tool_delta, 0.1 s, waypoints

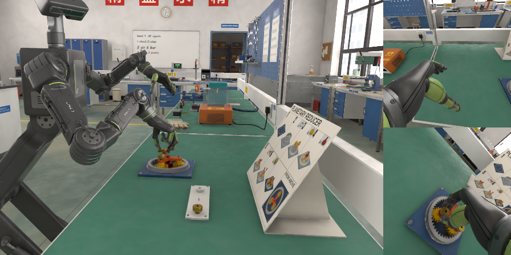R -98 329 1197, 0 100 2, 99 0 14, 19, tips 15 29 125, 24 62 126, 6 62 125, -10 41 58, -21 41 52. L -141 146 1600, 18 84 -52, -95 1 -32, 96, tips 15 12 123, 21 -106 124, 4 -106 125, -13 -107 122, -28 -104 102. Base. Camera 399, 0 20 98, 100 -2 0

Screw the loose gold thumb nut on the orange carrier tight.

R500502500500499492509t500495499i500506500m500506500r500500501l500500501 L501500500500501500500
